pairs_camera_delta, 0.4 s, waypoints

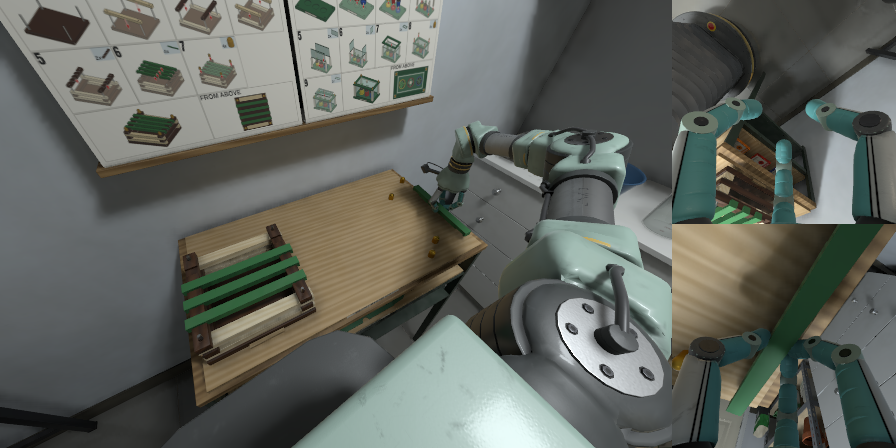R 352 -57 807, -1 69 72, 91 -29 29, 14, tips 0 -23 146, 6 10 141, -6 10 141. L -488 348 244, 0 70 72, -95 22 -21, 49, tips 0 33 147, 28 -17 146, -28 -16 147. Base. Head -34 46. Camera 716, 0 -70 -72

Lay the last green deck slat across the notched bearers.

R: position x=-95 y=+5 z=-52 rotation rx=+0.0 ry=+9.3 rz=+10.3 grip=-14 thumb thumb_x=+0 thumb_y=+22 thumb_z=-10 index index_x=-12 index_y=-13 index_z=-10 middle middle_x=+12 middle_y=-13 middle_z=-10 | L: position x=+0 y=+0 z=+0 grip=-1 thumb thumb_x=+0 thumb_y=+1 thumb_z=+0 index index_x=+0 index_y=+0 index_z=+1 middle middle_x=+0 middle_y=+0 middle_z=+0 | base forward=+0 left=+0 turn_left=+0.0 | head pan=+0.1 tilt=-0.1
